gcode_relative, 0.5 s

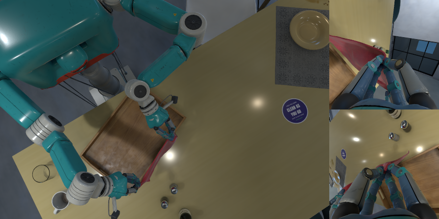R 667 -15 303, 38 47 -80, -75 -35 -57, 0, tips 0 -6 124, 9 0 124, 0 6 127, -4 0 123. L 587 178 311, 84 9 -53, 29 75 59, 0, tips 0 4 123, 8 0 128, 0 -10 126, -5 0 127. Camera 603 154 1106, -14 7 -99, 52 85 -1

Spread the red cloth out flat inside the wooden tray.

T1 G91 G1 X2.0 Y0.8 Z-28.8 A-0.3 B-2.9 C2.7 S0.0
T2 G91 G1 X2.7 Y0.2 Z-35.6 A0.0 B0.0 C0.0 S0.0
